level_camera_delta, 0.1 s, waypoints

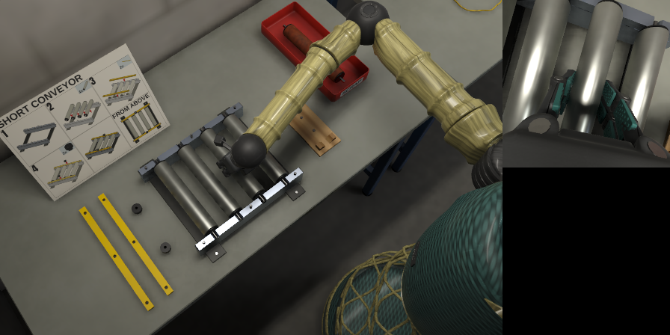R -67 1302 601, -23 93 29, 78 0 62, 47. Base. Camera 1371, -1 91 41, 100 1 0

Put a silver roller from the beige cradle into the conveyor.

R500507500500501501490 B500500500
